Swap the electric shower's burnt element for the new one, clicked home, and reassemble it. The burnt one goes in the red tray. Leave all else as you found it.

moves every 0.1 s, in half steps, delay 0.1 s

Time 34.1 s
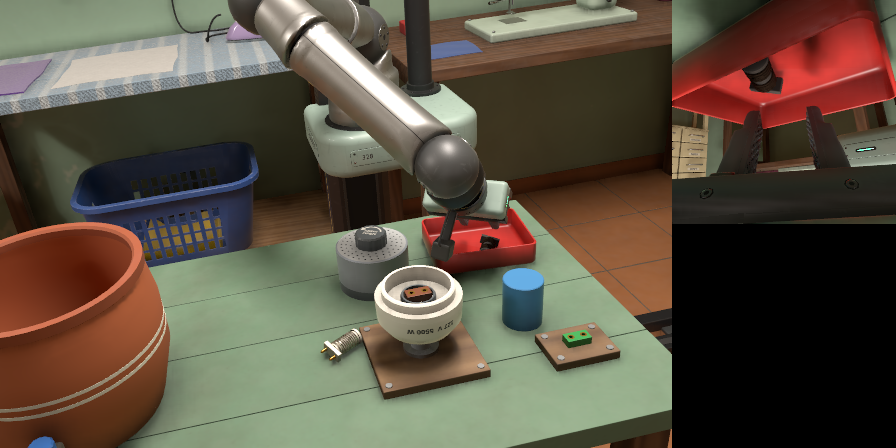C527 R543626479530570565409500542036e471541497

R437456441479514507500
R418482418472520512500
R407498411468524514500
R406506408466524515494
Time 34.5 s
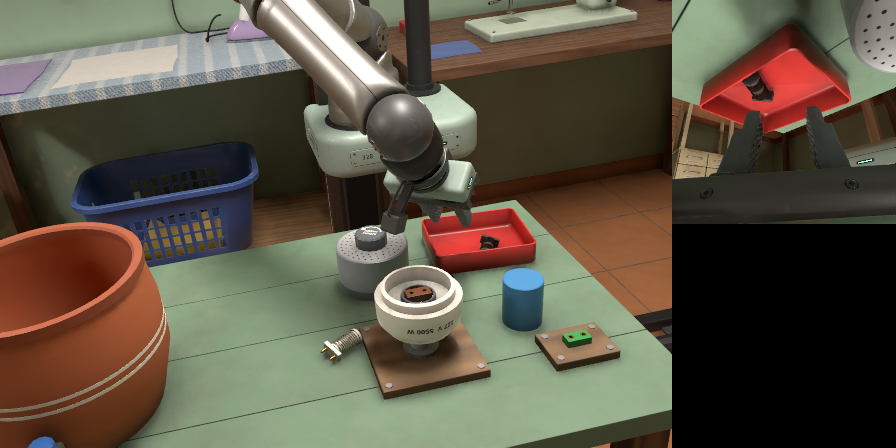C527 R528619464532582547415502553036e466531504

R404508408467524518500
R404508408467522520500
R403508410467522520500
R403508410469522520500
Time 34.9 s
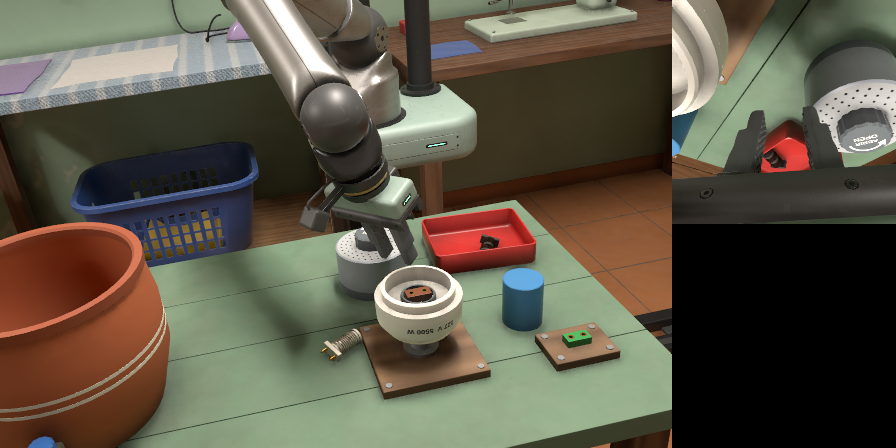C527 R507620443526595519425508566030e463527509

R409518413473518519500
R423528425477514517500
R452536451486510510500e494528485
R483536477
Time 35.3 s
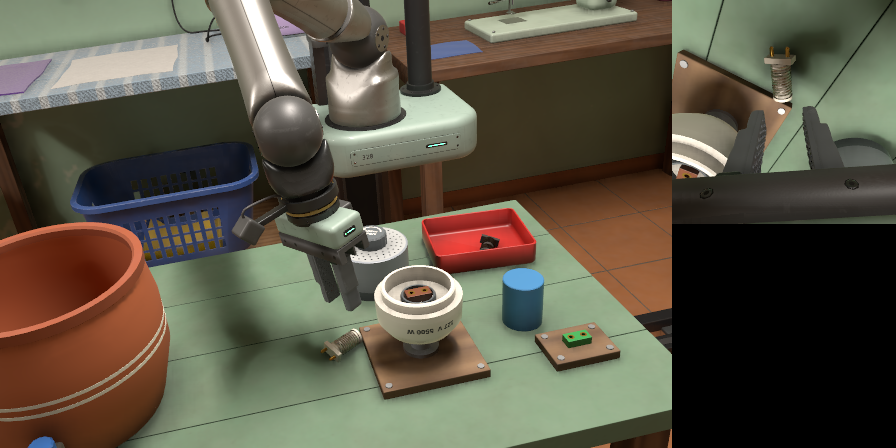C527 R489624426515599498433512573030e462529508

R497524492498500502500
R500508498
hold
hold
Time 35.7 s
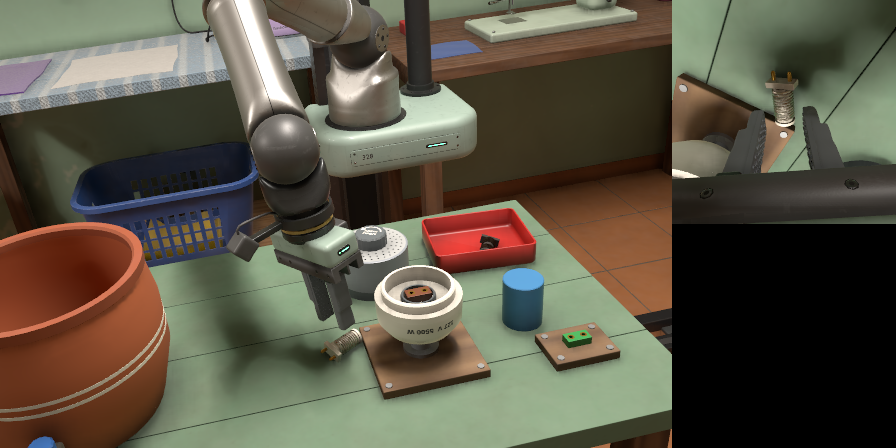C527 R488628424514599497433512574030e461532506

R504510501
R506522499500502500500
R506536499
R506542499
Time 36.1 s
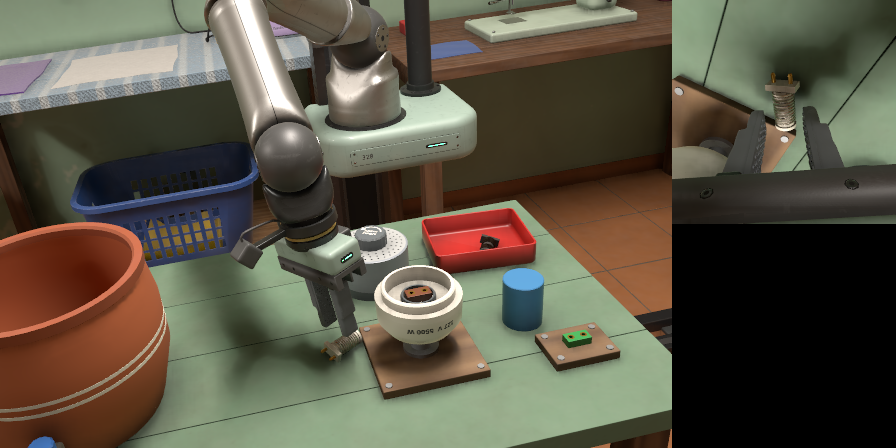C527 R489632424514599496434512574030e462533505

R504534499
R502524498
hold
hold
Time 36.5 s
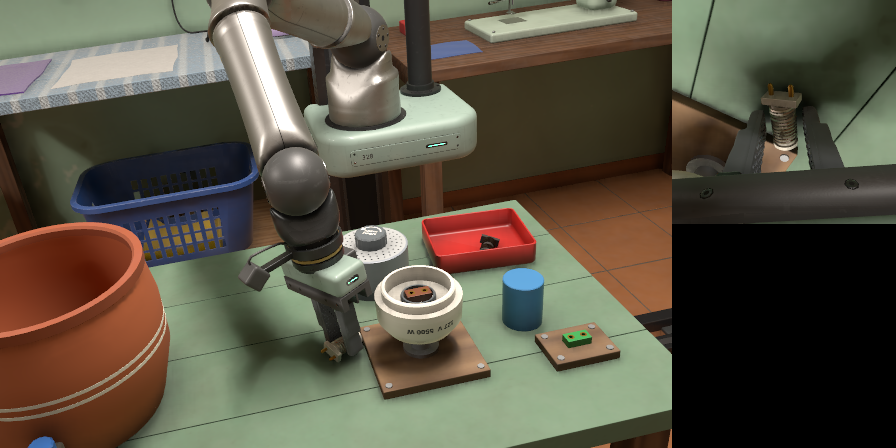C527 R489639424514599497434512574030e462537503

R500500500500500500470
hold
hold
hold
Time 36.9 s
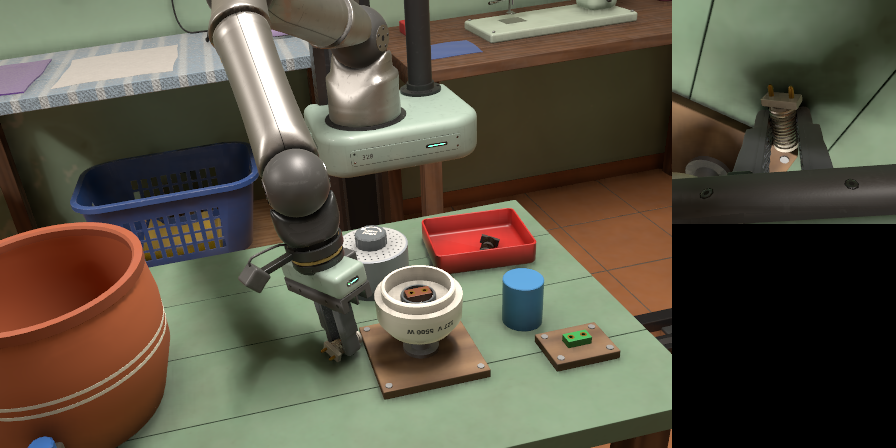C527 R489639424514599497434512574019e462537503

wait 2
R498482500
R490464503
R462458509
R436468513
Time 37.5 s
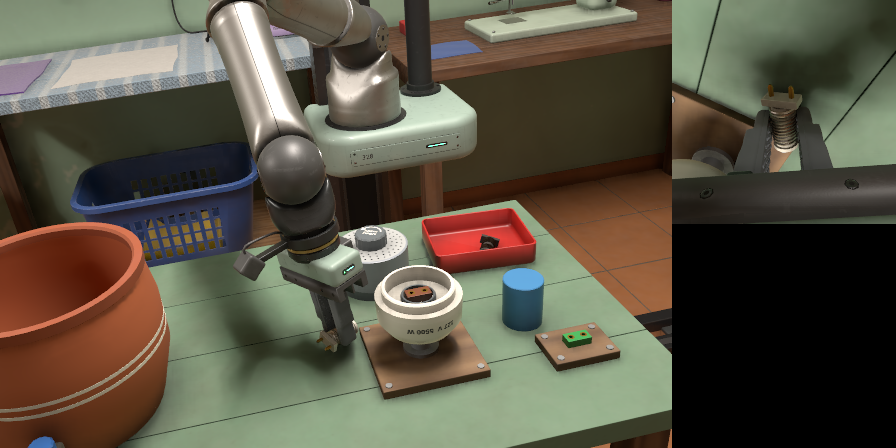C527 R488634424514599496434512574019e462535504

R425498514
R434530513
R459542506
R486534502
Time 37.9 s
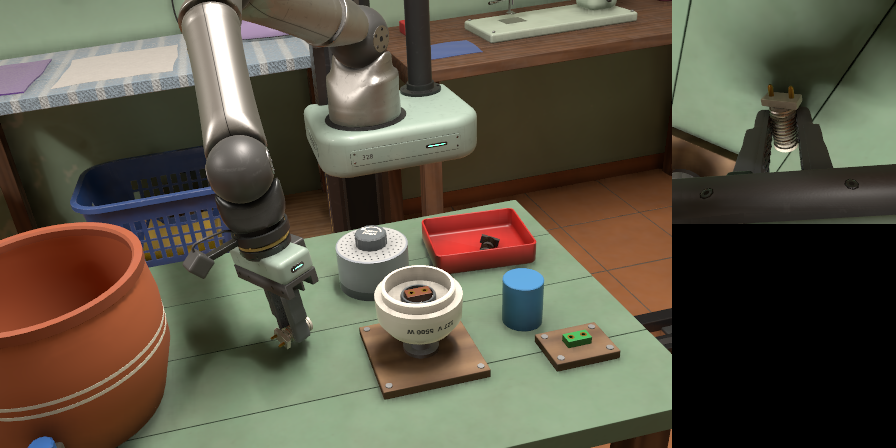C527 R473635426514599497434512574019e455535508

R500518500500500500500
R500504500
R500500500
hold
R500500500500500500518
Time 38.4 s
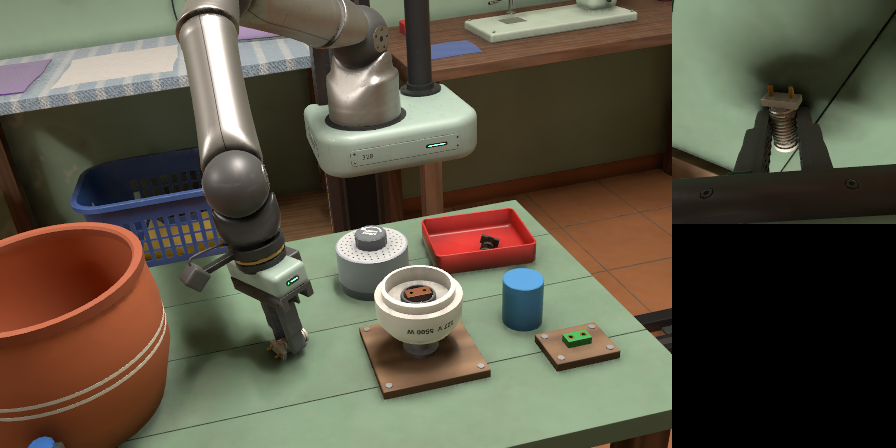C527 R472639426515599497434512574019e454538508

hold
hold
hold
R500498500
R500484500
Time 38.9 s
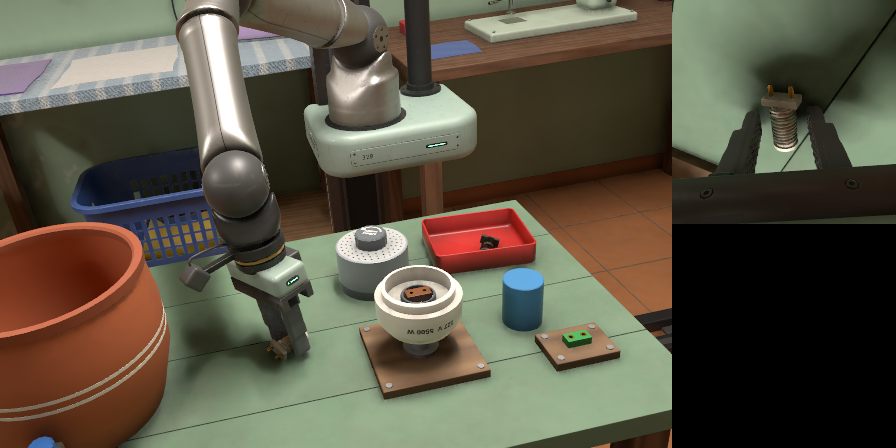C527 R472638426514599497434512574037e454538508

R500468500497500504504
R500456500485500522500
R502452500472502545500
R507456507466504556500
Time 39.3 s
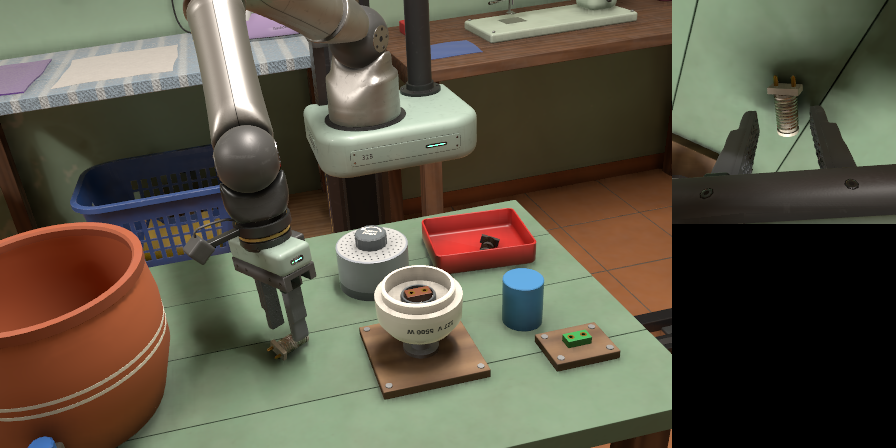C527 R472631426503599488433510574041e457531510

R511466510464504558500e636406513
R511478512464504554500e645436502
R511492510467504550500e643468489
R511500508472504545500
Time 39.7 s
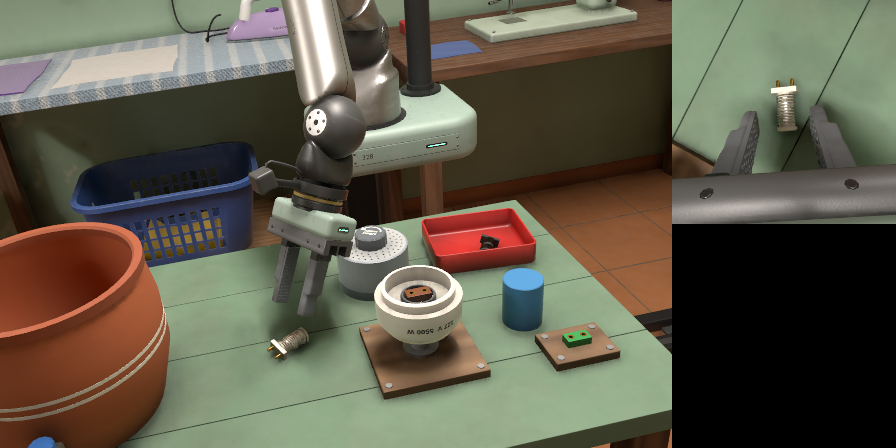C527 R474625429463585463433503574041e484511513

R504512501480504530500
R497520494488502516500
R493516495
hold
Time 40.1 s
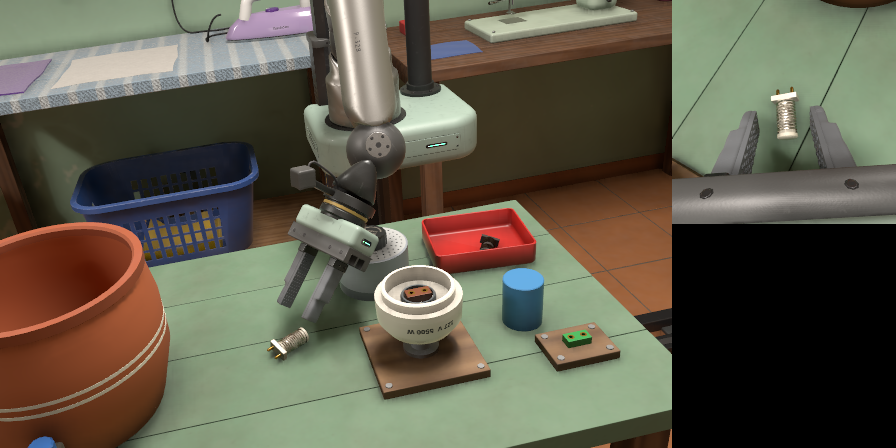C527 R474628429448571453433501575041e501512509

R500500500500500502500
hold
hold
R496510499
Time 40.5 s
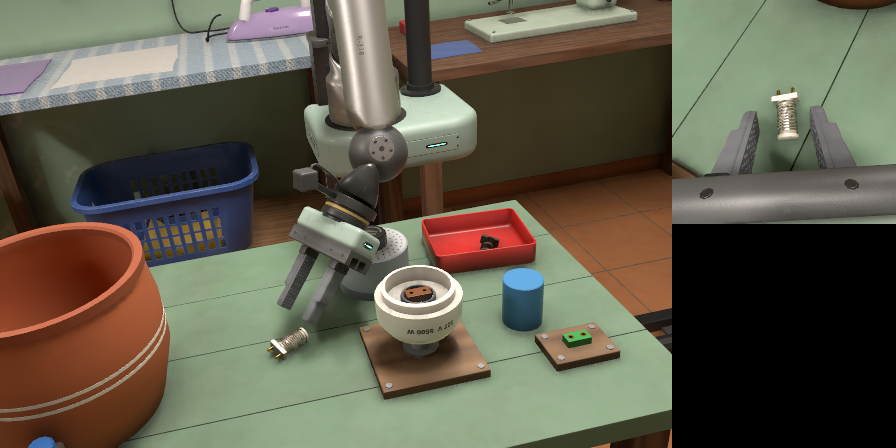C527 R474628428447571453433500575041e502513509

R494522497500502500500
R491534495
R491538491
R491534493500500498500
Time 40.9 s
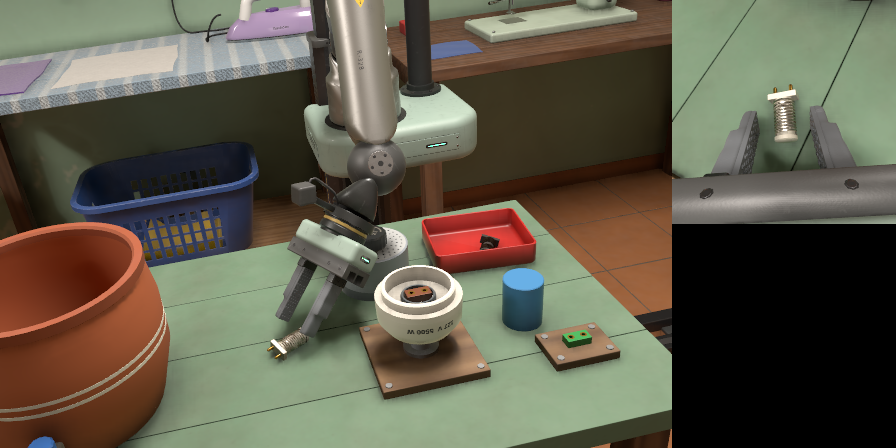C527 R473633428447571453434500575041e501516506

R495522495
R496510497
hold
hold
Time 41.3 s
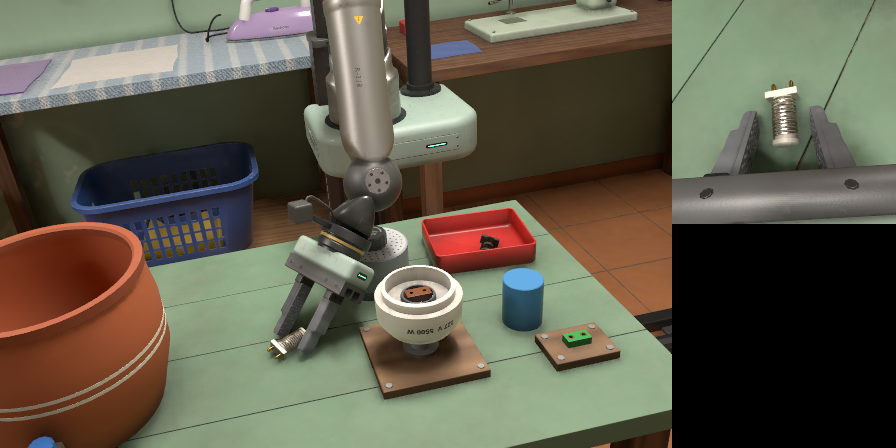C527 R472638427447571453434500575041e501520503

R500498500500500500460
hold
R500500500
hold
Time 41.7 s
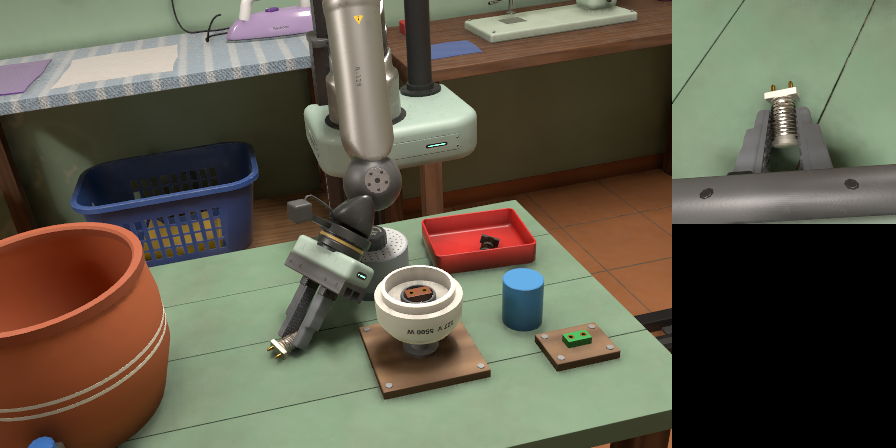C527 R472637427447571453434500575019e501520503

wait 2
R504484503
R509468507500504498500
R516452512507520491500e478470525
R522446517515538480500e462474525
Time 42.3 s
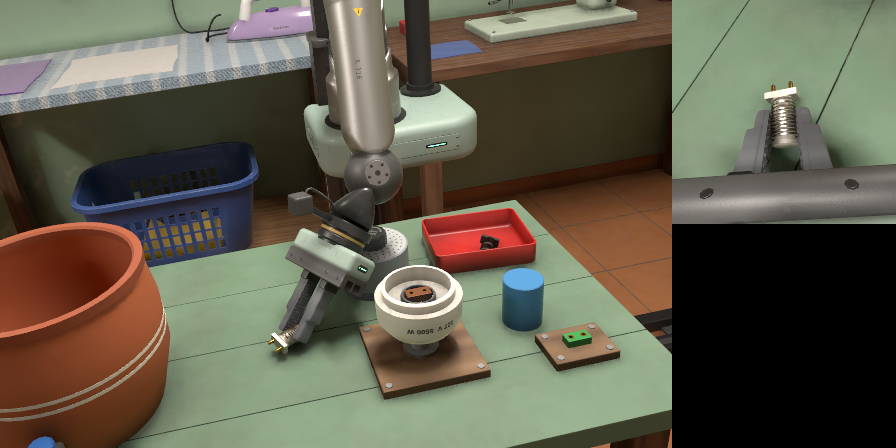C527 R473634427447571454435501576019e501517505

R524448517518554468500e457486518
R532458517518566458500e463500505
R539464511515570452500
R544464506509572451500
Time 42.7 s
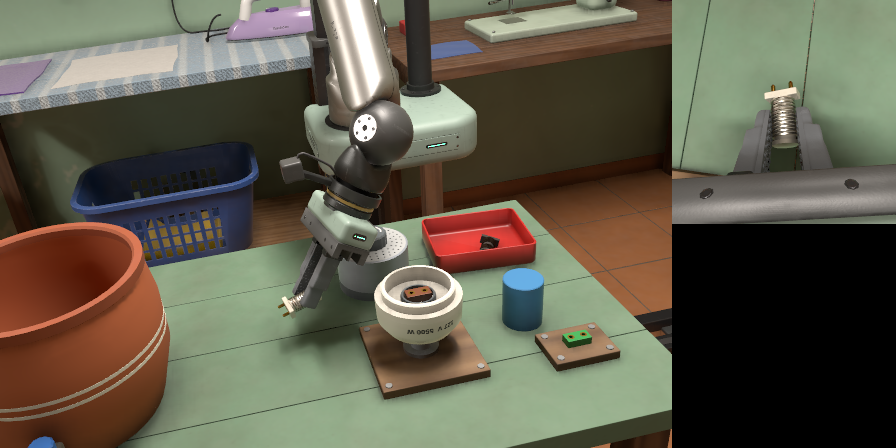C527 R478623431453586483469501595019e493514509

R544466500501572450500
R547466494495572451500
R546466490488572452500
R547466484480572455500
